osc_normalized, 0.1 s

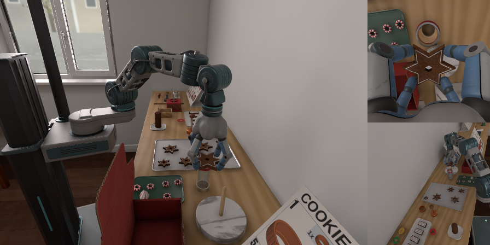R 449 -439 179, 0 1 -100, 37 -93 -1, 79, tips 0 -49 158, 49 0 157, 0 49 157, -50 0 158. Base. Camera 190 -887 540, 33 85 -42, 94 -35 2

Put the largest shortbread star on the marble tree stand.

[-0.012, -0.146, 0.000, 0.000, 0.000, 0.000, 0.20, 0.000, 0.000, 0.000, 0.000, 0.000, 0.000, 0.000, 0.000, 0.000, 0.000, 0.000, 0.000, 0.000, 0.000, 0.000]
